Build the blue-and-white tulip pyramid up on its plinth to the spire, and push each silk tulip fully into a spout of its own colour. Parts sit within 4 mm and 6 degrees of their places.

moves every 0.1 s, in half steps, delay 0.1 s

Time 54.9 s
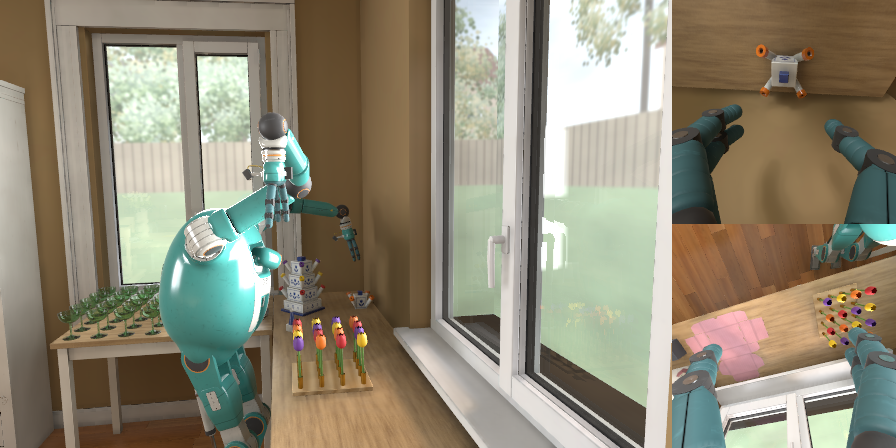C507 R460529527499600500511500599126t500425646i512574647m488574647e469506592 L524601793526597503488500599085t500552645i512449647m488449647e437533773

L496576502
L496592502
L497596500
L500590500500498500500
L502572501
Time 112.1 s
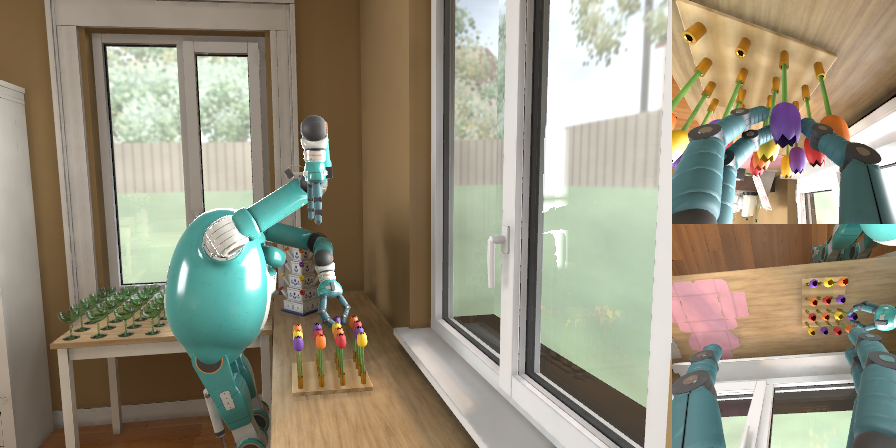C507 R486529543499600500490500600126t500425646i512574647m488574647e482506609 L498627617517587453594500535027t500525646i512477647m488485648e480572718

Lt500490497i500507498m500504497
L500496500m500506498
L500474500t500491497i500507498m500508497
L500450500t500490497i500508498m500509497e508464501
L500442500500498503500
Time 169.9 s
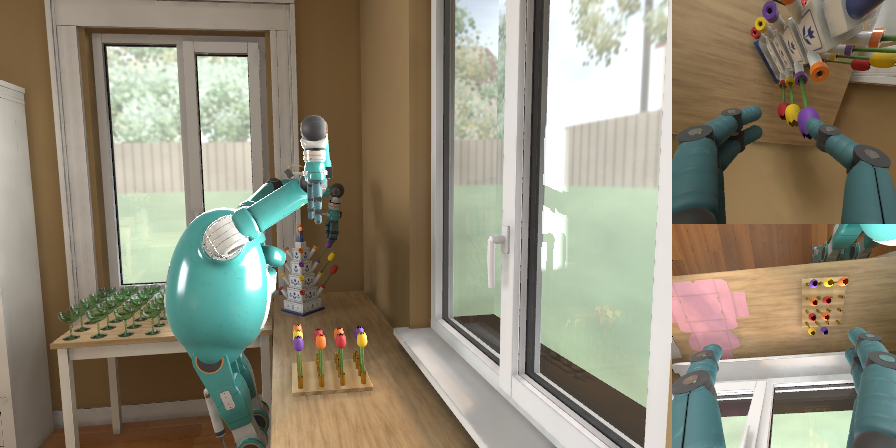C507 R486529543500600500490500600126t500425646i512574647m488574647e482506609 L493575774483597517476479595045t500532645i512469646m488469647e428512769

L488518373476556512500
L486522370475554510500e521492488
L486524370476552509500e529488482
L486526370475550507500e537490478
L486526370474550506500
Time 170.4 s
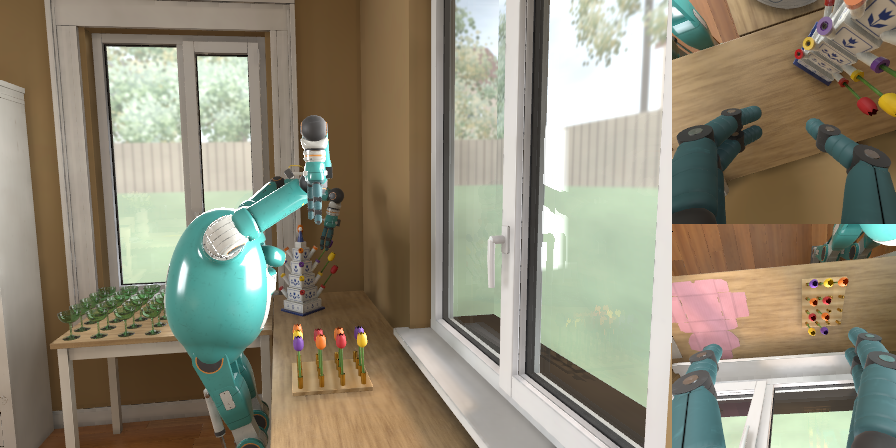C507 R486529543500600500490500600126t500425646i512574647m488574647e482506609 L489580738479598505528501596045t500532645i512469646m488469647e433510766

L486530370475550504500
L489528371476550502500
L487528372476548502500
L486528370476548502500e562502456
L486530370474548500500e565506450
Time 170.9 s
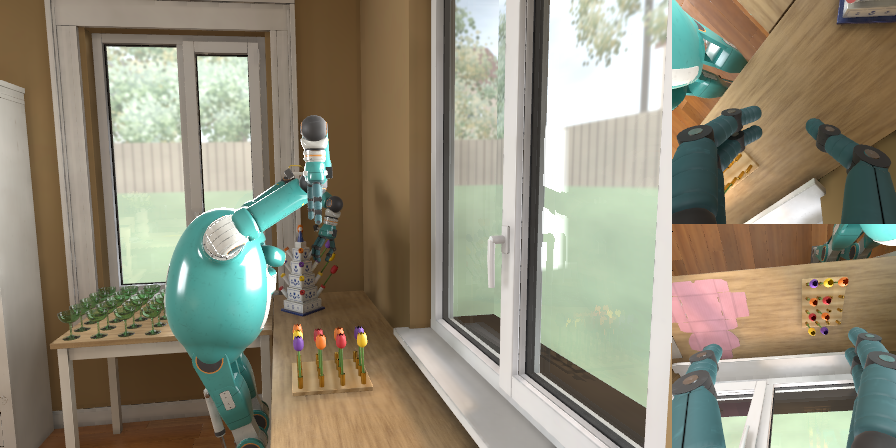C507 R486529543499600500490500600126t500425646i512574647m488574647e482506609 L485588702475597494568521570045t500532645i512469646m488469647e447510758

L486530370473548498500e566514448
L484532372473546498500e566522442
L487530372472546494500
L487532372472548494500
L487534372472548494500
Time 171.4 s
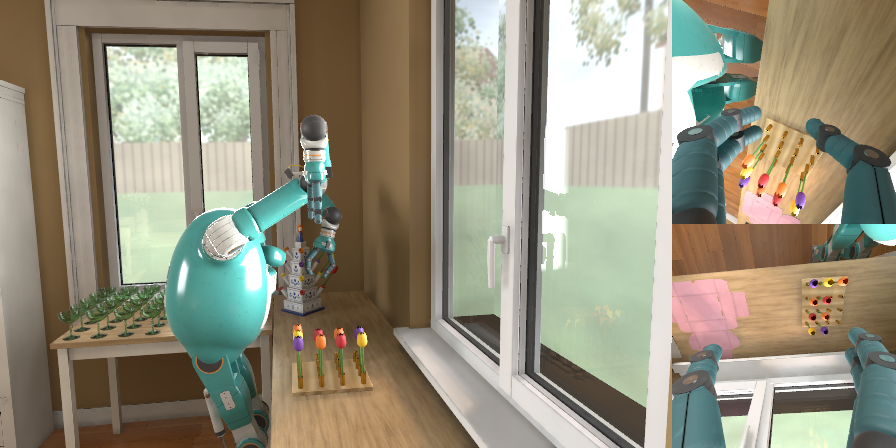C507 R486529543500600500490500600126t500425646i512574647m488574647e482506609 L480596666472595483591531526045t500532645i512469646m488469647e466514742

L487534372473546491500
L486534373471546490500
L484534372470548488500
L484538372469550487500e537554409
L485538376469550487500
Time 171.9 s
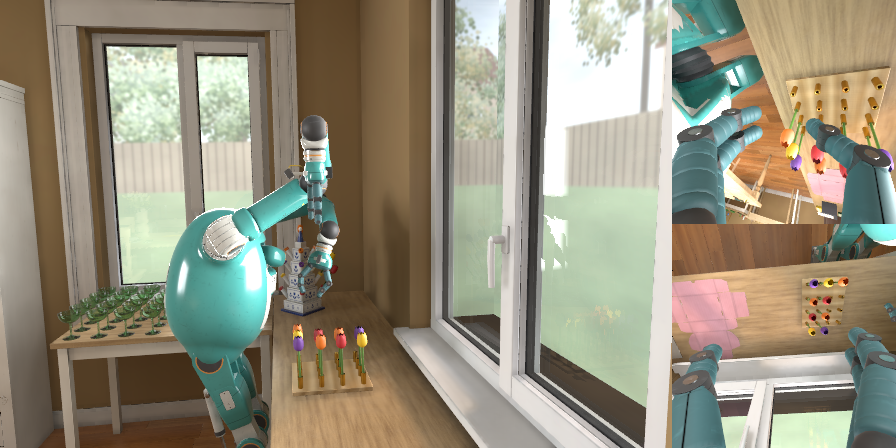C507 R486529543500600500490500600126t500425646i512574647m488574647e482506609 L476605631470591472594523474045t500532645i512469646m488469647e481527720

L485538389470546485500
L488534405472542484500
L490530433478530489500
L494524461487518493500
L498514484493510495500
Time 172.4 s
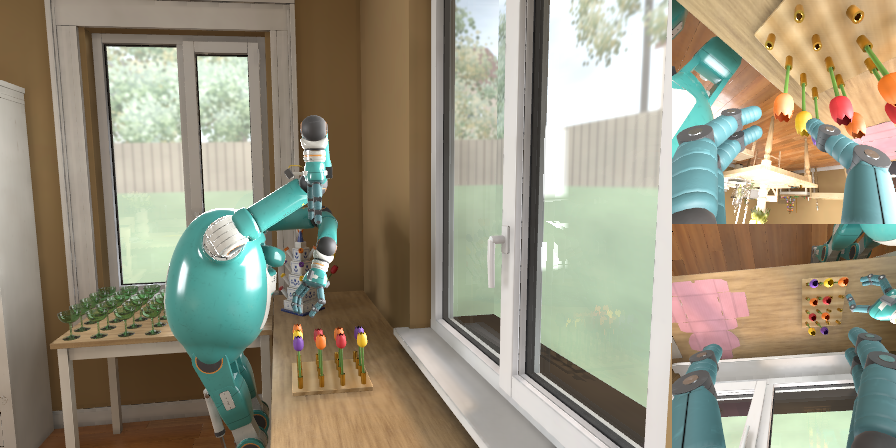C507 R486529543500600500490500600126t500425646i512574647m488574647e482506609 L472614605467587463578503438045t500532645i512469646m488469647e486542699

L499504496
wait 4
L501500502
hold
hold
hold
L491516495
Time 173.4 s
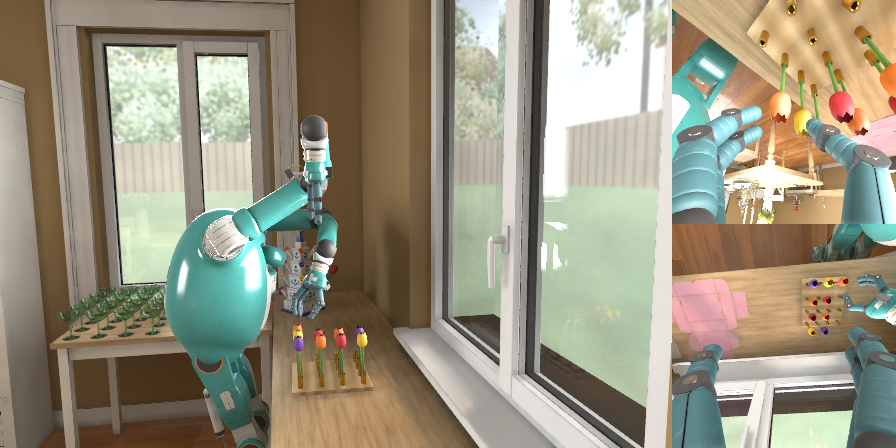C507 R486529543499600500490500600126t500425646i512574647m488574647e482506609 L471615604468587462577500436045t500532645i512469646m488469647e486544698

L482534487
L477544480
L481544479t500498500i500503500m500503500
L483538483t500497500i500502500
L489528486
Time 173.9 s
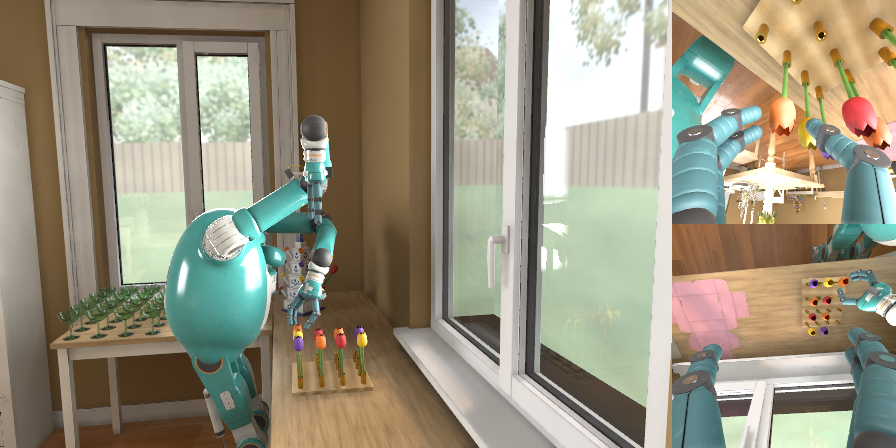C507 R486529543499600500490500600126t500425646i512574647m488574647e482506609 L467624600467587462576501436045t500531645i512469646m488470647e486549693

L495516494t500496500i500504500m500505500
Lt500496500m500505500
Lt500496500m500505500
Lt500496500i500504500m500505500
Lt500496500m500505500
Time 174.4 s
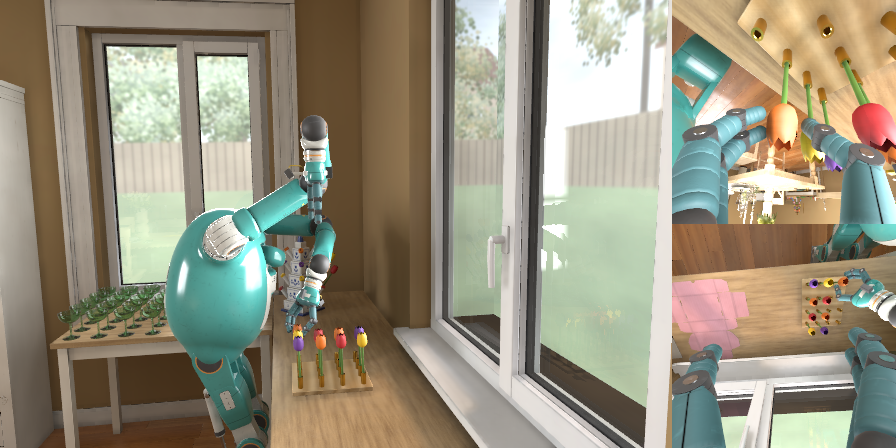C507 R486529543500600500490500600126t500425646i512574647m488574647e482506609 L466628599468587462577500436034t500526645i512474646m488476646e485551691

Lt500496500i500504500m500505500
Lt500496500i500504500m500505500
Lt500499500i500499500m500505500
Lt500501500m500505500
Lt500495498i500504499m500503498
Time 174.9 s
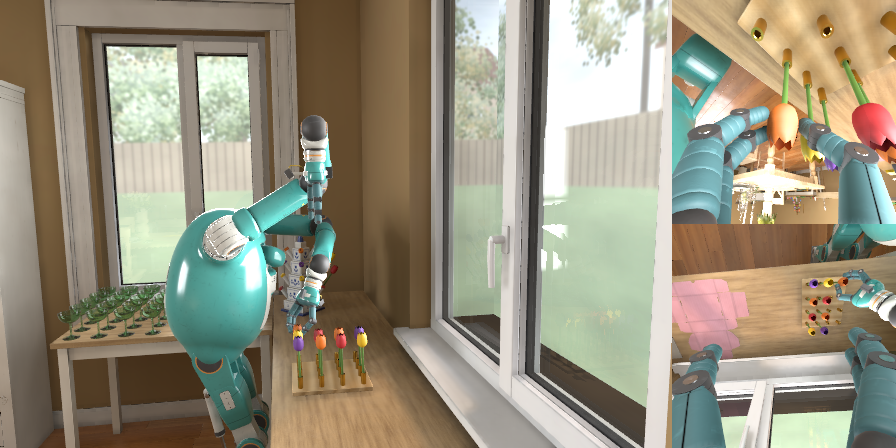C507 R486529543499600500490500600126t500425646i512574647m488574647e482506609 L466628599468587462577500436026t500523645i512477646m488482647e485551691

Lt500488496i500509498m500507497
L500496500t500489497i500507499m500504498
L500474500t500492498i500505499
L500450500t500491497i500506498m500506498
L502440506501496502500t500490497i500508498m500508497
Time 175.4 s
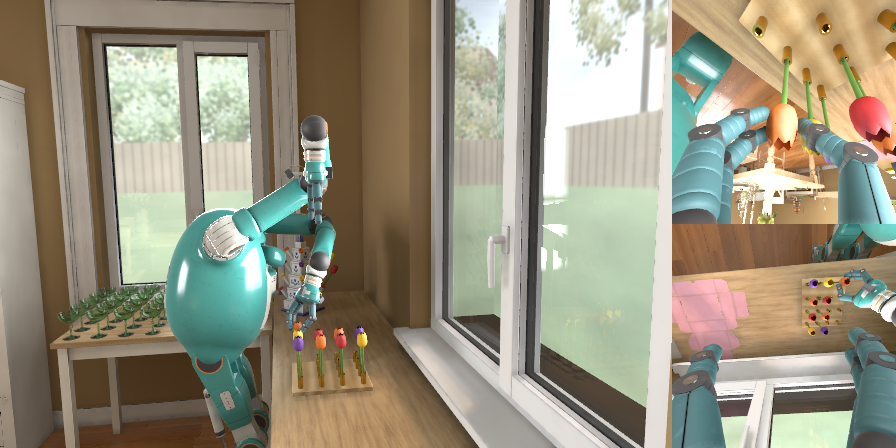C507 R486529543499600500490500600126t500425646i512574647m488574647e482506609 L466624599468587462577500436024t500521645i512477646m488482646e485550691

L508442517505490503500
L526450546515476509500t500489496i500509497m500509497
L543458576526462513500
L550458598530454515500
L552456610530454515500t500488496i500509498
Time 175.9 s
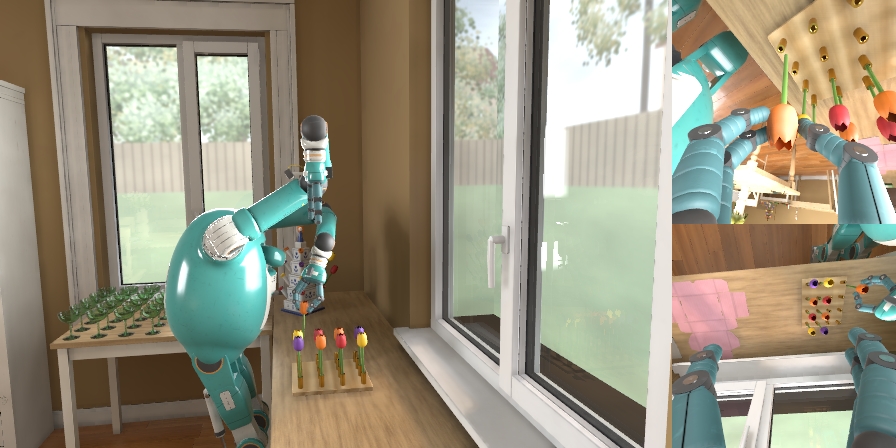C507 R486529543499600500490500600126t500425646i512574647m488574647e482506609 L473610611469589467588514455023t500521645i512478646m488483646e485537700

L551454615528454513500t500487495i500510497m500510497
L550454617527456512500t500485495i500511497m500511497
L547452616526456510500m500511496e466446573
L544454619525458508500i500512496e462448568
L541452618526458507500
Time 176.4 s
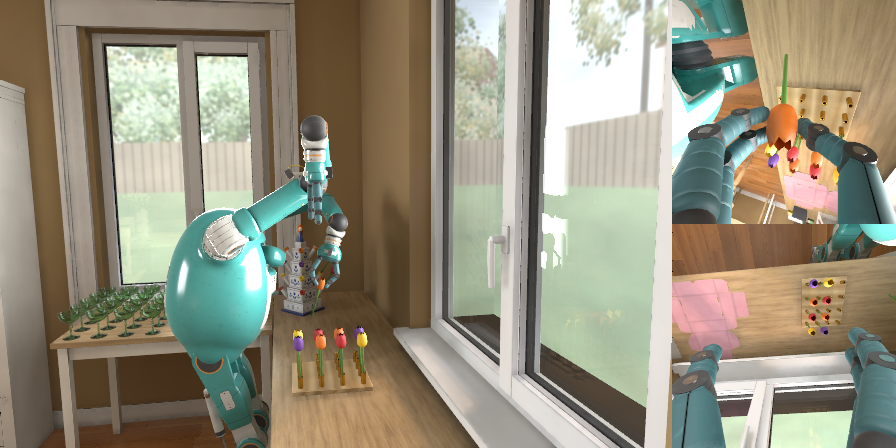C507 R486529543500600500490500600126t500425646i512574647m488574647e482506609 L486597643471593477595530502023t500520645i512478646m488483646e479523722

L538454621526458507500
L538452621524458504500
L533454622524456504500
L531454622525456503500
L529454623524458501500
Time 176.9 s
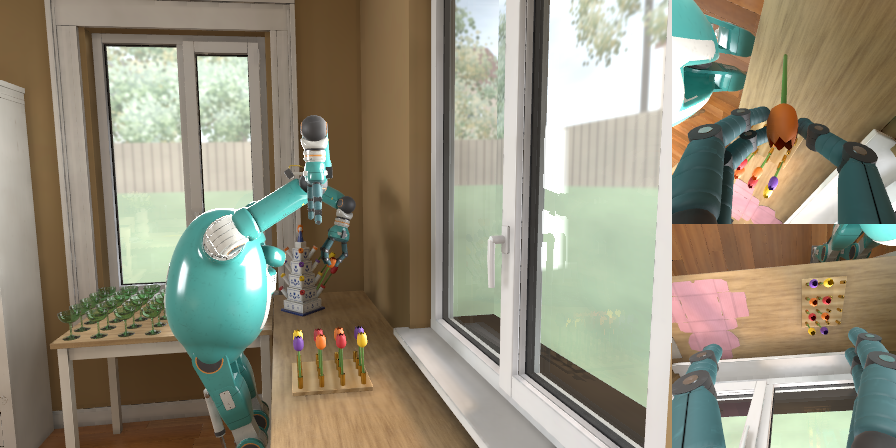C507 R486529543499600500490500600126t500425646i512574647m488574647e482506609 L496584677474596487583529547023t500520645i512478646m488483646e467512739

L526454622524458501500
L525454624524456501500e457474529
L522456623523456500500
L519456623523458497500
L516456626523456497500
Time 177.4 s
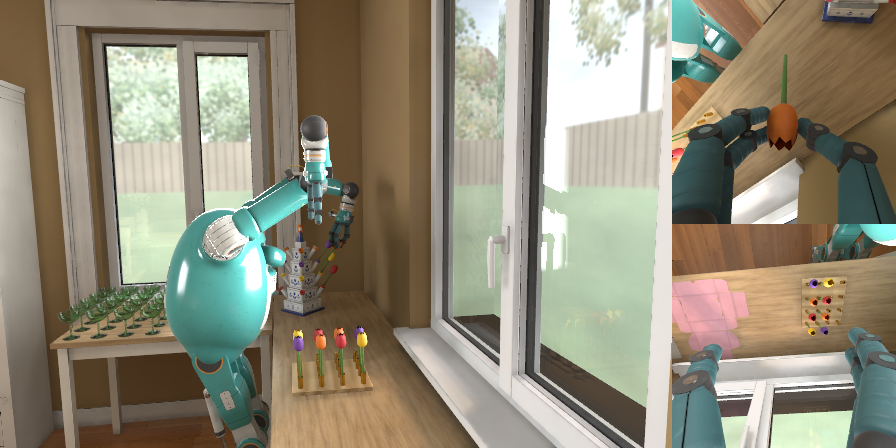C507 R486529543499600500490500600126t500425646i512574647m488574647e482506609 L503572712476597497556516581023t500520645i512478646m488483646e454506750

L513456625523456497500
L512458627522456495500
L509458626523454494500
L503458626525452493500e478492510
L500460625524452491500e481492508
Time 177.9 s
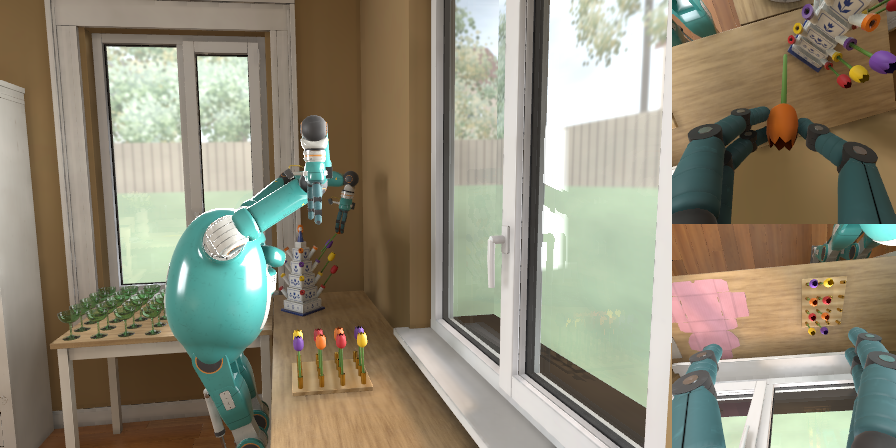C507 R486529543500600500490500600126t500425646i512574647m488574647e482506609 L506560747479597508516495599023t500520645i512478646m488483646e446505756

L496462626522452490500e479496509
L493466626524450488500e483500508
L487472615523450487500e482500509
L482480599520454487500
L481494569517466489500
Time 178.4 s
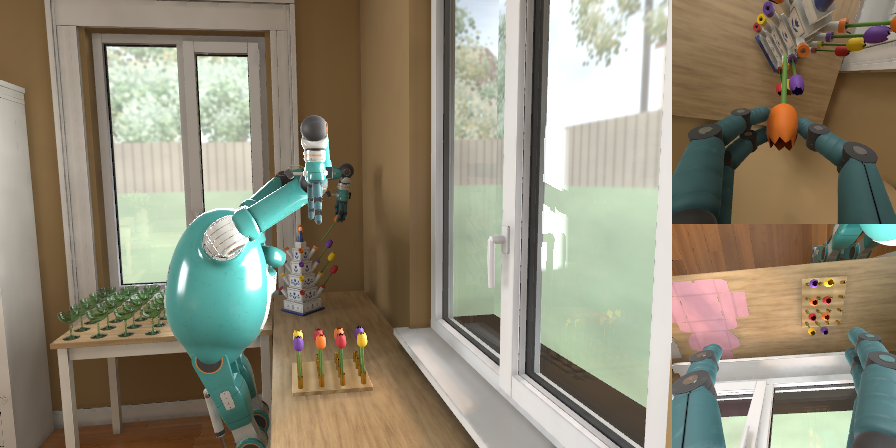C507 R486529543499600500490500600126t500425646i512574647m488574647e482506609 L504551781483597519468476592023t500520645i512478646m488483646e441504759

L484502541512478493500
L491506517507488497500
hold
hold
hold
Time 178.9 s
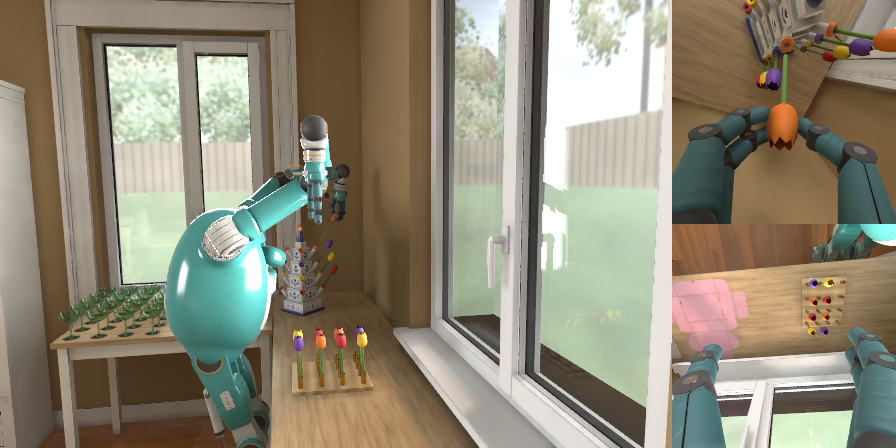C507 R486529543499600500490500600126t500425646i512574647m488574647e482506609 L501551789484596524453471584023t500520645i512478646m488483646e438505761

hold
hold
hold
L499500498
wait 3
L491514502498500501500
L481528505
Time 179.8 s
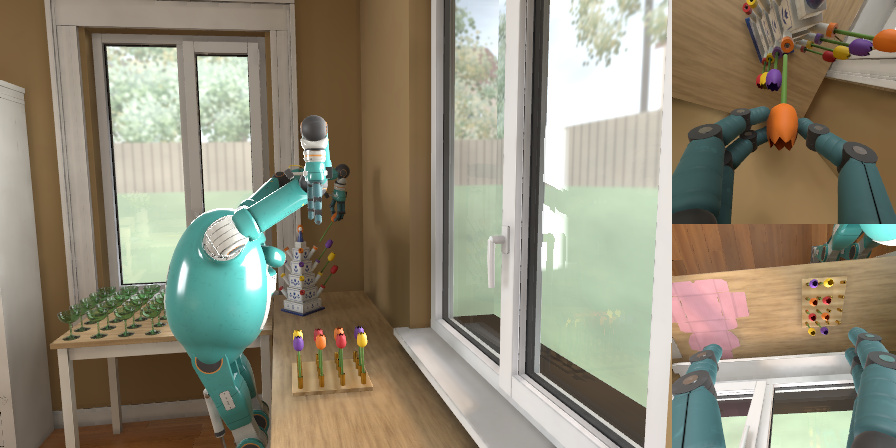C507 R486529543499600500490500600126t500425646i512574647m488574647e482506609 L501551789484596524454471584023t500520645i512478646m488483646e437505761

L477532506498498501500
L480526503498498501500
L484524500
L486522498
L480528501498500501500
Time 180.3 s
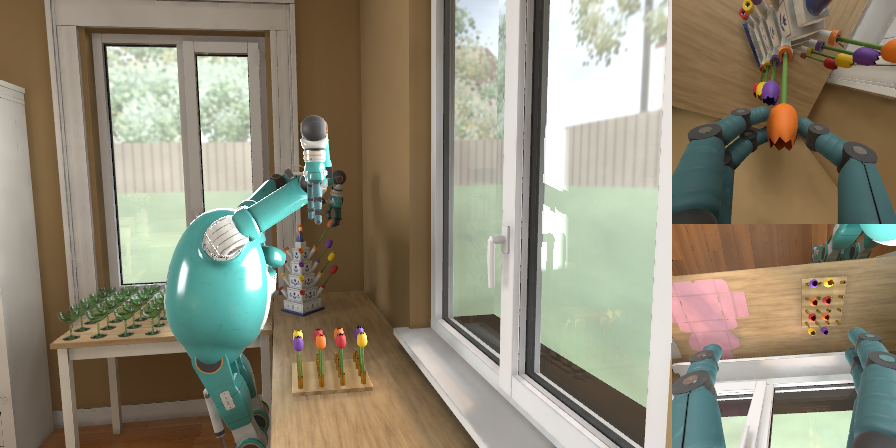C507 R486529543499600500490500600126t500425646i512574647m488574647e482506609 L496559789483596523453472584023t500520645i512478646m488483646e432508765

L476534502
L475538504497498500500
L477534503497498500500
L484520502
Lt500485494i500512497m500510497
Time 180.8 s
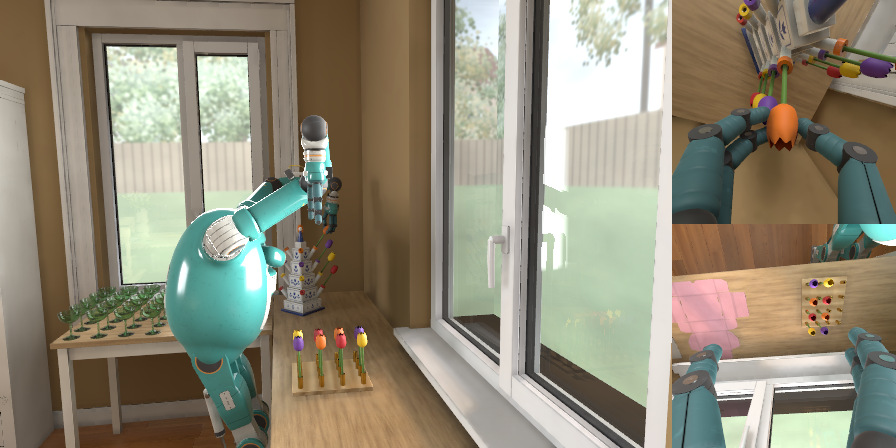C507 R486529543499600500490500600126t500425646i512574647m488574647e482506609 L490567790483596521453473584023t500520645i512478646m488483646e426511769

L500502500
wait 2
L498502501
L497504500t500489496i500509498m500508498
Lt500496499i500503499m500503499
Lt500501500i500499500m500499500
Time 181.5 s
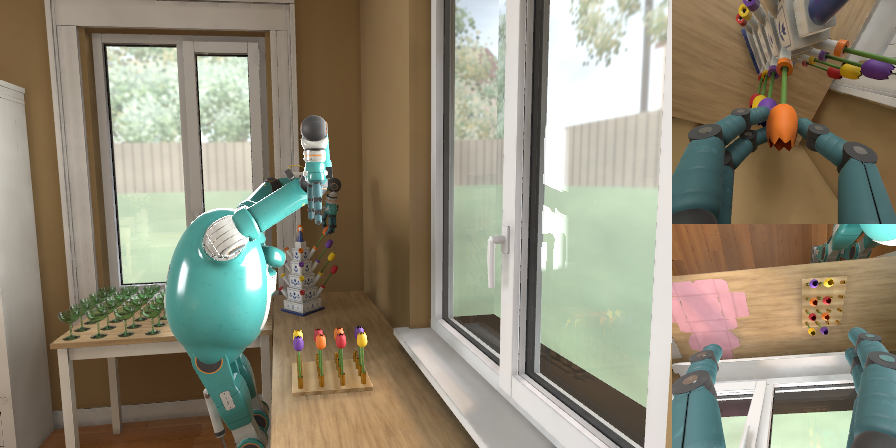C507 R486529543499600500490500600126t500425646i512574647m488574647e482506609 L490568790483596521453473584023t500520645i512478646m488483646e425512770

Lt500502500i500498500m500498500
Lt500503500i500497500m500497500
L498502501t500504500i500496500m500496500
Lt500509500i500491500m500487500
Li500494500m500489500
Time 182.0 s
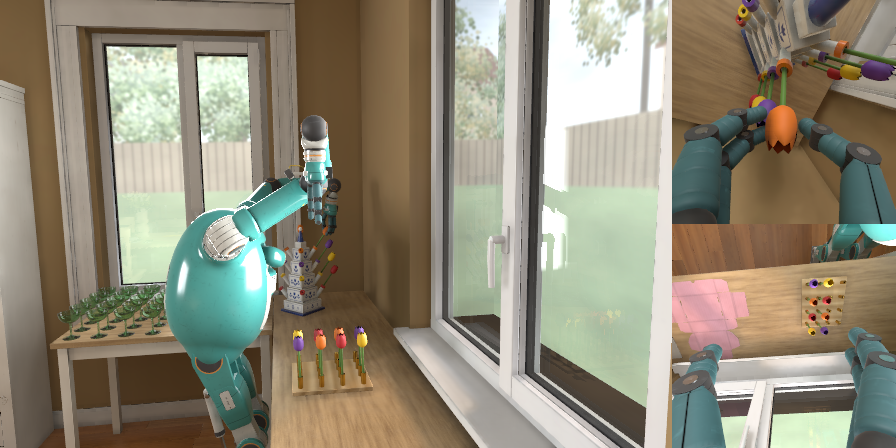C507 R486529543499600500490500600126t500425646i512574647m488574647e482506609 L489568790483596521453473584031t500525645i512474646m488479646e425512770

Lm500492500
hold
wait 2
L500498500
L502490499
L503482495
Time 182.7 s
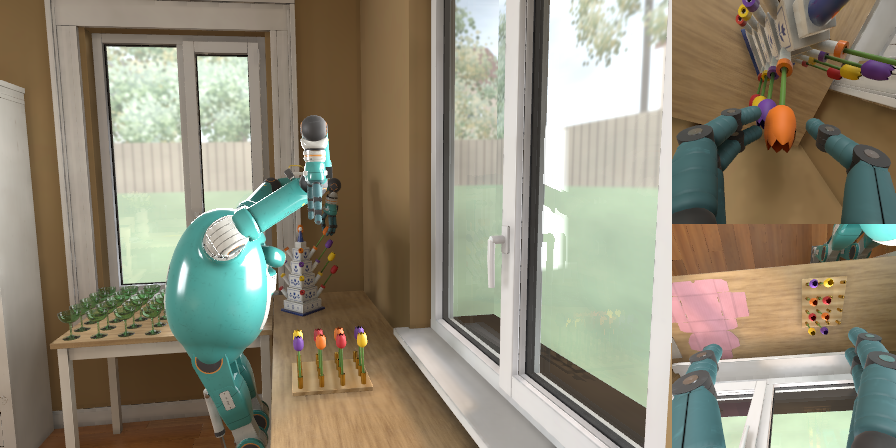C507 R486529543499600500490500600126t500425646i512574647m488574647e482506609 L489568790483596521453473584045t500532645i512469646m488469647e425512770

L505476493
L505472493
L504472492
L502474493
L503484498
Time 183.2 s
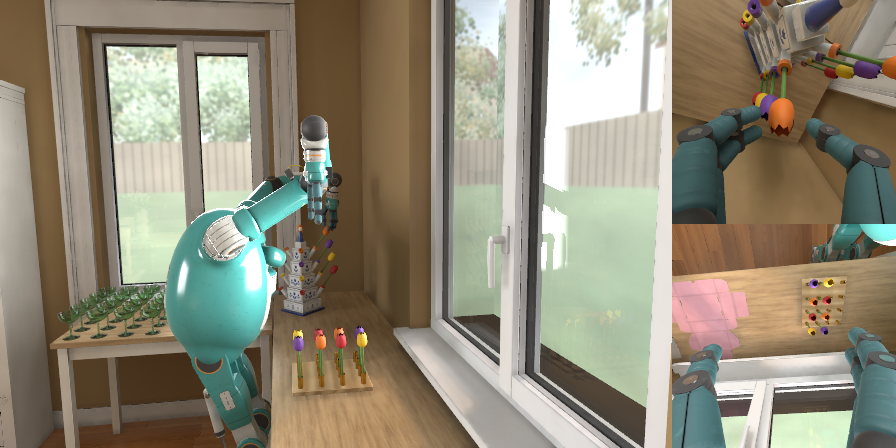C507 R486529543499600500490500600126t500425646i512574647m488574647e482506609 L491561788483596521453473584045t500532645i512469646m488469647e426510769

L502494499
hold
hold
hold
B496496500
B489490500
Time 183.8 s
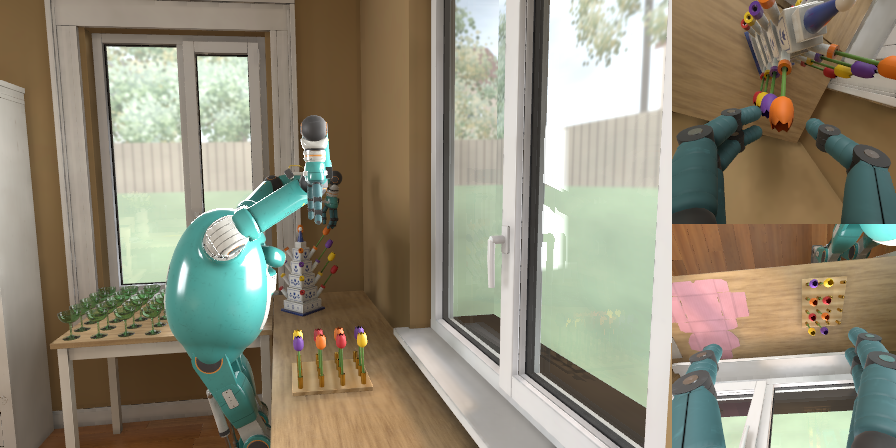C507 R486529543499600500490500600126t500425646i512574647m488574647e482506609 L491559787483596521453473584045t500532645i512469646m488469647e427509768

B482483500
B476477500
B471472500
B468468500
B466467501
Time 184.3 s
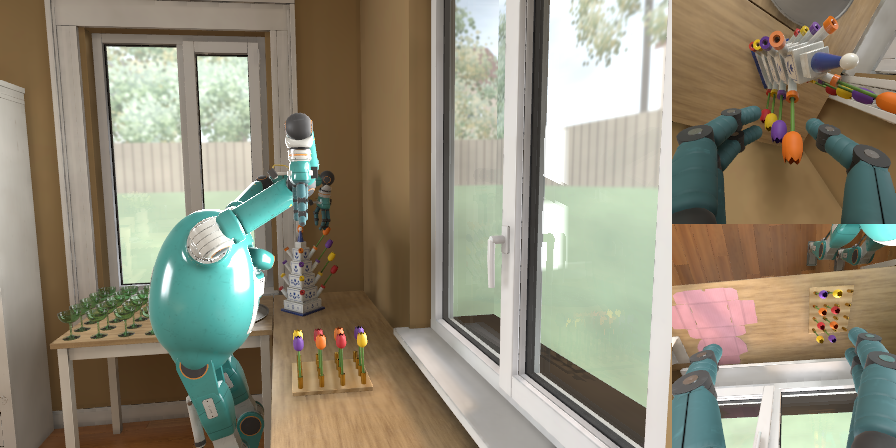C507 R475529530499600500490500600126t500425646i512574647m488574647e473506598 L480559775483596521453473584045t500532645i512469646m488469647e417509757

B466467501
B468469500
B472472500
B476477500
B482483500
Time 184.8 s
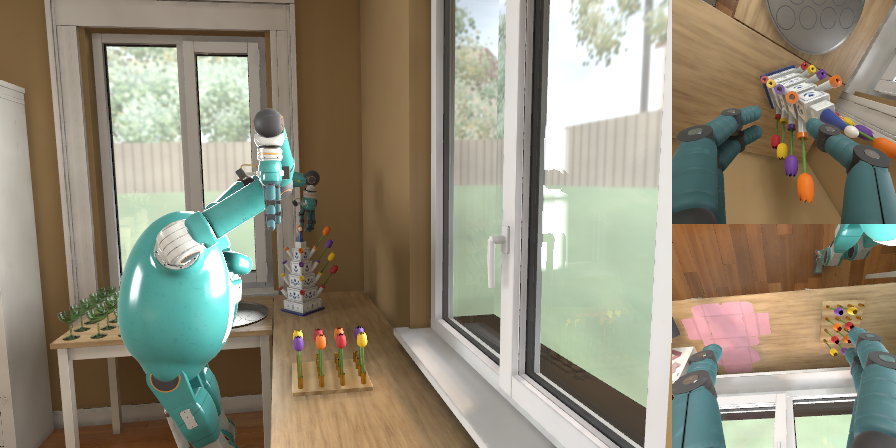C507 R459529511500600500490500600126t500425646i512574647m488574647e457506579 L464559756483596521453473584045t500532645i512469646m488469647e401509738

B489489500
hold
B500496500
B500490500
B498483500
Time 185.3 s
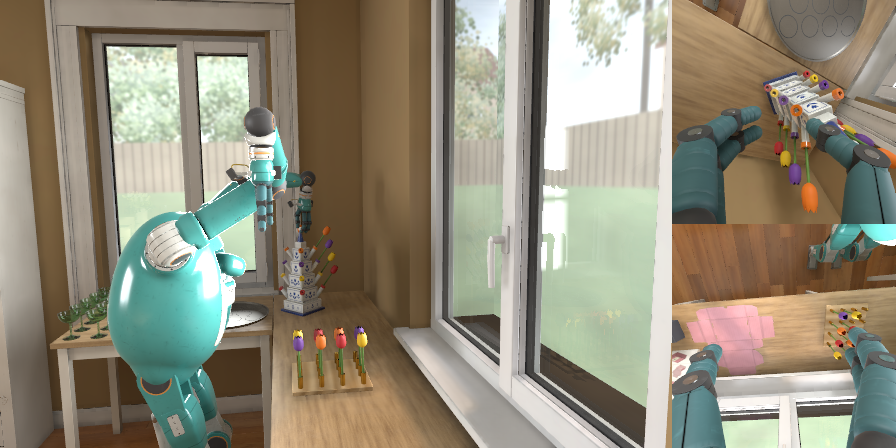C507 R456529507499600499490501600126t500425646i512574647m488574647e452506572 L461560751483596521453473584045t500532645i512469646m488469647e396509732

B497476500
B496471500
B496468500
B496467499
B496467499
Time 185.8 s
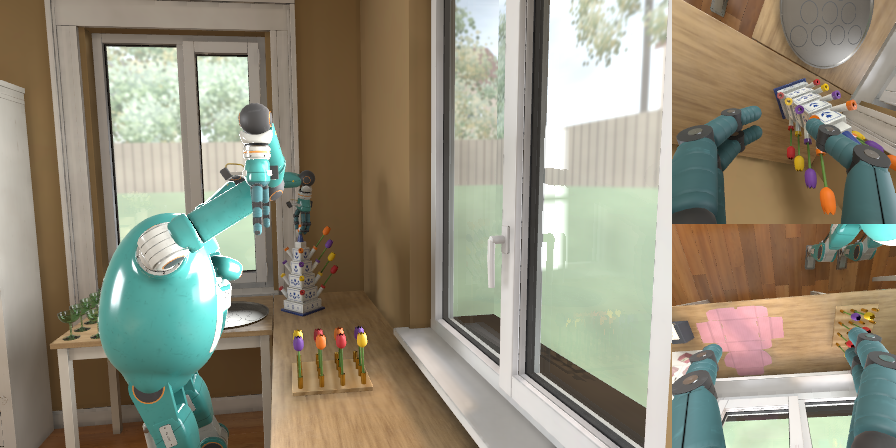C507 R456529491499600500490500600126t500425646i512574647m488574647e452506559 L460559736483596521453473584045t500532645i512469646m488469647e396509719

B496468500
B496471500
B497476500
B498481500
B499487500
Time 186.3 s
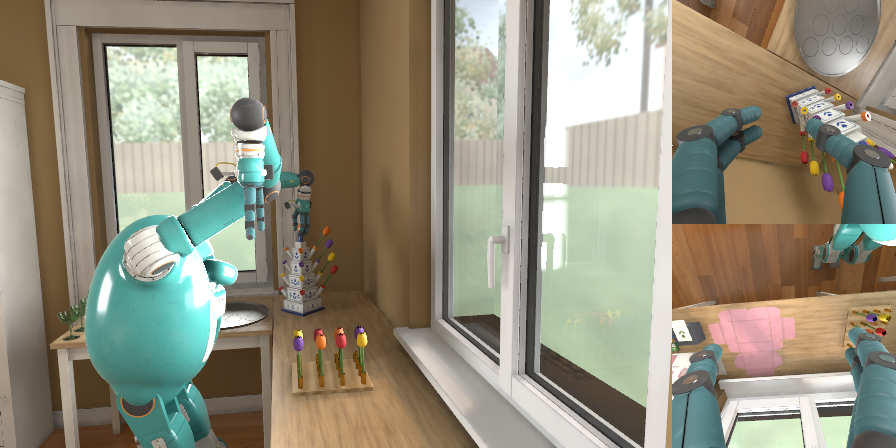C507 R455529475500600500490500600126t500425646i512574647m488574647e451506542 L460559720483596521453473584045t500532645i512469646m488469647e396509702

hold
hold
hold
hold
hold
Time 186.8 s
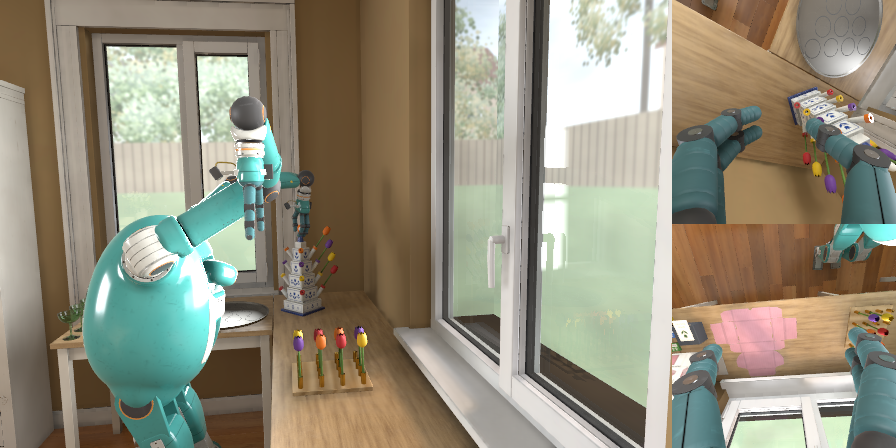C507 R455529474499600500490500600126t500425646i512574647m488574647e451506539 L460559718483596521453473584045t500532645i512469646m488469647e396509699

hold
hold
hold
L510508484497510502500
L524516463494524502500
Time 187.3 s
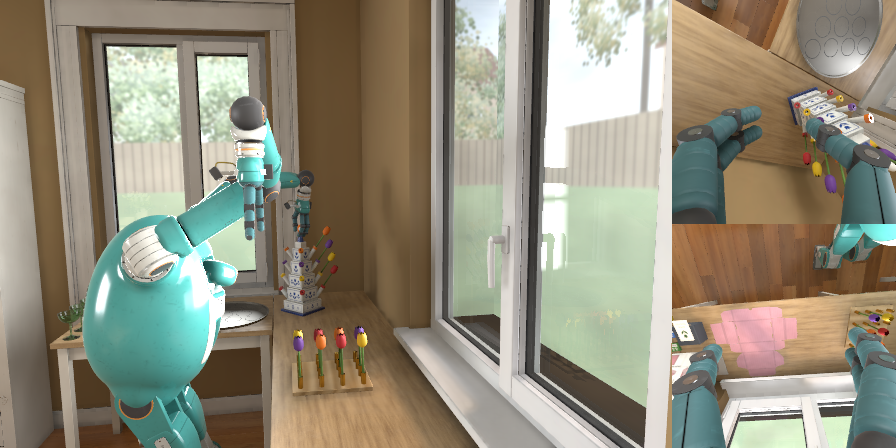C507 R455529473500600500490500600126t500425646i512574647m488574647e451506539 L460559718483596521453473584045t500532645i512469646m488469647e396509699

L541522442491540505500
L552528428488552507500
L561534416486558508500
L563538409485560507500
L561540403485560507500
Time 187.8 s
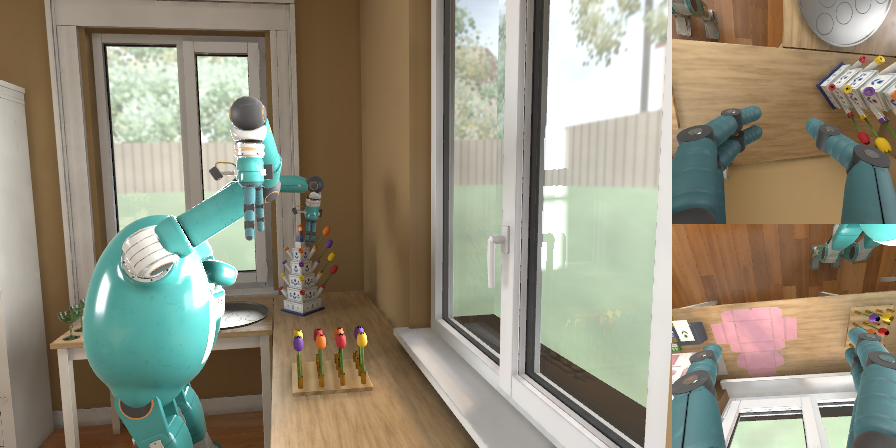C507 R455529473499600500490500600126t500425646i512574647m488574647e451506539 L473567699485597518496481598045t500532645i512469646m488469647e406509694

L557540401487560506500e558500464
L553540399487562506500
L550538396488562504500
L546538394487562503500
L542542392487562503500
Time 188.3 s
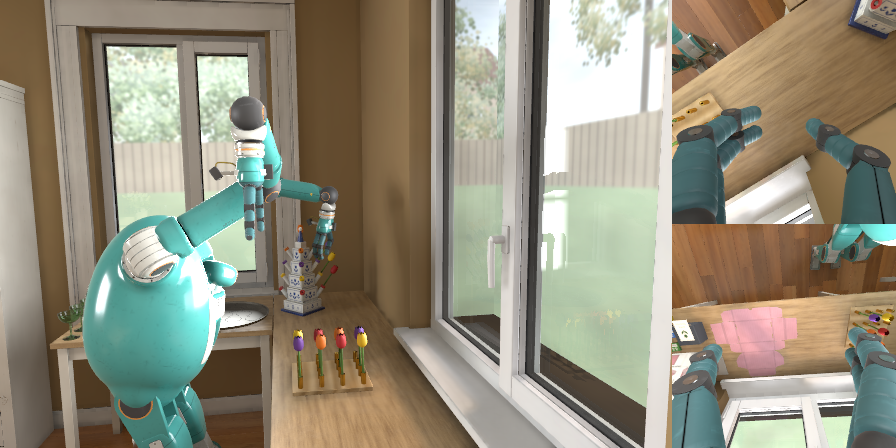C507 R455529473500600500490500600126t500425646i512574647m488574647e451506539 L488578670489598514553494585045t500532645i512469646m488469647e422510684

L538542393490562503500
L533542391490562503500
L529542389488562502500e547520450
L525542390488562502500
L519542390490562500500
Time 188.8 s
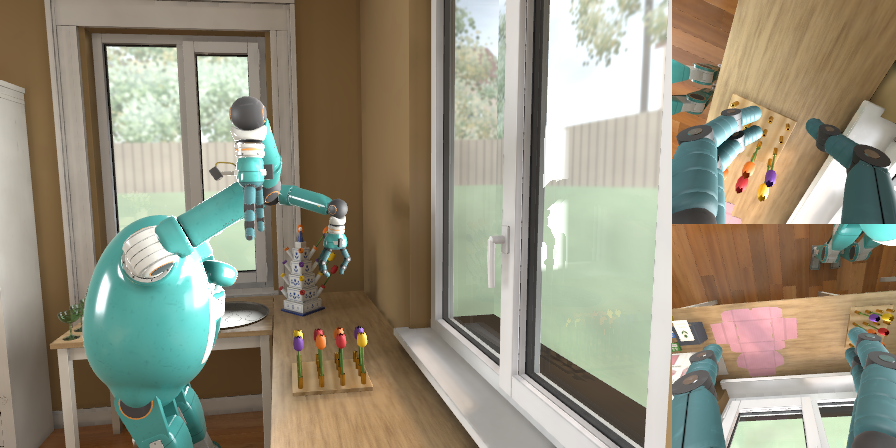C507 R455529473500600500490500600126t500425646i512574647m488574647e451506539 L498590640493599509591503540045t500532645i512469646m488469647e437516672

L517546389492562499500
L513542392492562499500
L506542393492562499500
L502544393492562499500
L498546399493562498500
